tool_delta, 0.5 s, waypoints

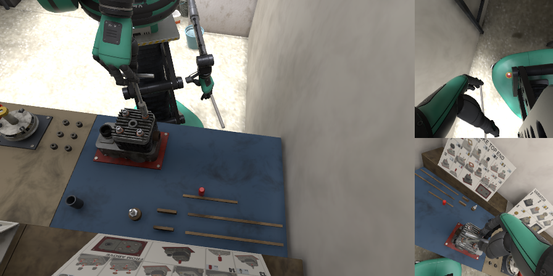R -153 407 387, 1 98 17, -19 17 -97, 1, tips 14 36 124, 24 51 126, 6 54 125, -10 42 57, -22 42 52. L -1 886 777, -44 76 48, -61 -65 46, 96, tips 15 12 123, 21 -106 124, 4 -106 125, -13 -107 122, -28 -104 102. Base. Camera 1522, 5 87 48, 100 -6 0

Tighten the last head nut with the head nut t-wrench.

R500499496499500499499t502507499i499496499m501497498r500500500l501498501 L500500500501500500500 B500500500
